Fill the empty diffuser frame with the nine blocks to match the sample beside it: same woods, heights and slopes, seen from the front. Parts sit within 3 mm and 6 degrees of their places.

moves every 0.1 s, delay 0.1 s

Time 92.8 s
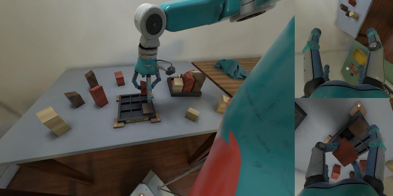C543 R496561327497600503401498484035t500476622i576500622m500525622r421500621e567496342 L396489186490552585592537488126t500573623i573500623m500427623r427500623e430522115 E454543

R500509497t500522489
Rm500468481
hold
R500499500
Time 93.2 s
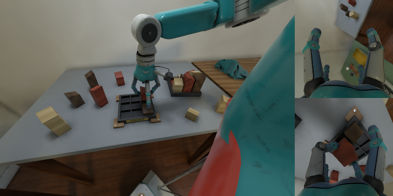C543 R496565326499600501401499485035t500476622i575500622m500525622r422500621e566498341 L396489186490552585592537488126t500573623i573500623m500427623r427500623e430522115 E454543

hold
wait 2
R501502501499500499500
R501506502499499499500
R501512501499499499500
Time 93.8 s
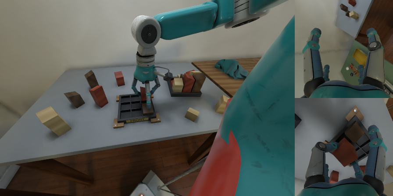C543 R497566326500600500401500484035t500476622i575500622m500525622r422500621e566498341 L396489186490552585592537488126t500573623i573500623m500427623r427500623e430522115 E454543

R500516501
R500516500499500500500
R501512500
R501507500
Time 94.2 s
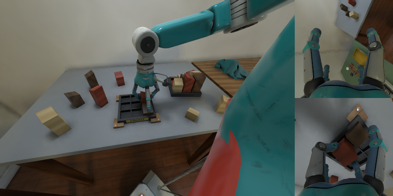C543 R497573327501600499401500484035t500476622i575500622m500525622r422500621e565501339 L396489186490552585592537488126t500573623i573500623m500427623r427500623e430522115 E454543

hold
R500500499
hold
R500499500
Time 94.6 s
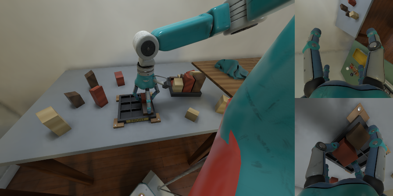C543 R497574326501600499401500484035t500476622i575500622m500525622r422500621e565502339 L396489186490552585592537488126t500573623i573500623m500427623r427500623e430522115 E454543

hold
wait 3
R500500500501500500500
R500502500
R500504499
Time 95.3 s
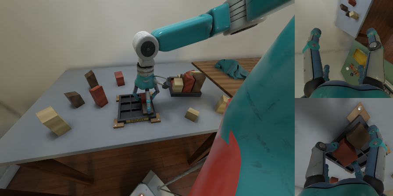C543 R496575327501600500401501484035t500476622i575500622m500525622r422500621e565502339 L396489186490552585592537488126t500573623i573500623m500427623r427500623e430522115 E454543

R500504499
R501504500
R501505500
R500497500
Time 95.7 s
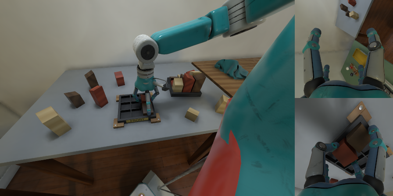C543 R497577327501600500401501484035t500476622i575500622m500525622r422500621e565503339 L396489186490552585592537488126t500573623i573500623m500427623r427500623e430522115 E454543

hold
hold
hold
hold
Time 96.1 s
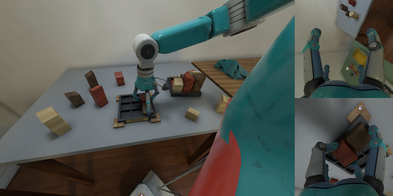C543 R497576327501600500401501484035t500476622i576500622m500525622r422500621e565503339 L396489186490552585592537488126t500573623i573500623m500427623r427500623e430522115 E454543

hold
R501500499
R501502499501500500500
R500504499
R500505500
R501505500
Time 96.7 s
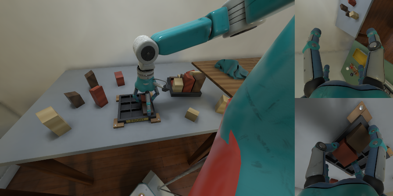C543 R497577326501600501401501484035t500476622i576500622m500525622r422500621e565504338 L396489186490552585592537488126t500573623i573500623m500427623r427500623e430522115 E454543

R501505500
R500503500
R500499500
hold
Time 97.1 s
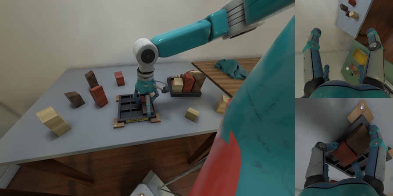C543 R496579327500600501401501484035t500476622i576500621m500525622r422500621e564504338 L396489186490552585592537488126t500573623i573500623m500427623r427500623e430522115 E454543

Rt500523488m500467480
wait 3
Rt500520491m500471485
R501500500t500509497m500487495
Rt500499500m500501500
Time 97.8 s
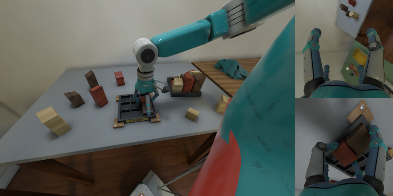C543 R497579327501600501401501484036t500476623i576500621m500525622r422500621e564504338 L396489186490552585592537488126t500573623i573500623m500427623r427500623e430522115 E454543

R501499500t500498500m500502500
Rt500497500m500502500
R500496499t500496500m500502500
R500491499m500502500
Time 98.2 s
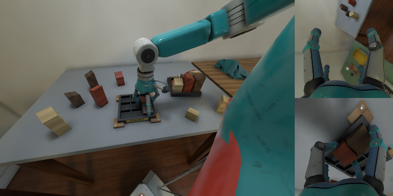C543 R497578326501600501401501484042t500472623i576500621m500528623r422500621e565504338 L396489186490552585592537488126t500573623i573500623m500427623r427500623e430522115 E454543

R500485500t500496500i504500498m500503500r497500498
R501476500t500495500i512500494m500505500r490500494
R501466501501501501500i514500492r489500493
R501455502502501502500i513500492r489500493
